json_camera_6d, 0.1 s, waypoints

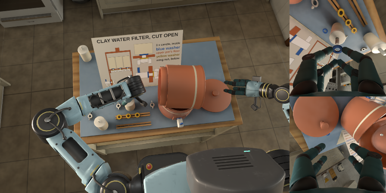R 395 -49 987, -62 -17 77, -79 14 -60, 58, tips 19 -37 131, 19 37 131, -19 37 131, -19 -37 131. L -90 -6 997, -24 13 96, -62 74 -26, 19, tips 18 17 130, 19 -18 130, -19 -6 130, -19 5 130. Base. Camera 1941, 0 -32 -95
{"right": {"position": [0.395, -0.049, 0.987], "rotation": [0.010, 0.976, 0.219, -0.786, 0.143, -0.601], "gripper": 0.058, "thumb": [0.019, -0.037, 0.131], "index": [0.019, 0.037, 0.131], "middle": [-0.019, 0.037, 0.131], "ring": [-0.019, -0.037, 0.131]}, "left": {"position": [-0.090, -0.006, 0.997], "rotation": [0.749, 0.655, 0.100, -0.617, 0.745, -0.255], "gripper": 0.019, "thumb": [0.018, 0.017, 0.130], "index": [0.019, -0.018, 0.130], "middle": [-0.019, -0.006, 0.130], "ring": [-0.019, 0.005, 0.130]}, "base": [0.000, 0.000, 0.000]}

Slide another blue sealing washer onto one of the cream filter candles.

{"right": {"position": [0.396, -0.049, 0.986], "rotation": [0.008, 0.976, 0.219, -0.782, 0.142, -0.607], "gripper": 0.059, "thumb": [0.019, -0.037, 0.131], "index": [0.019, 0.037, 0.131], "middle": [-0.019, 0.037, 0.131], "ring": [-0.019, -0.037, 0.130]}, "left": {"position": [-0.090, -0.006, 1.004], "rotation": [0.746, 0.658, 0.104, -0.620, 0.743, -0.250], "gripper": 0.004, "thumb": [0.018, 0.007, 0.127], "index": [0.019, 0.000, 0.122], "middle": [-0.019, 0.012, 0.121], "ring": [-0.019, -0.012, 0.121]}, "base": [0.000, 0.000, 0.000]}
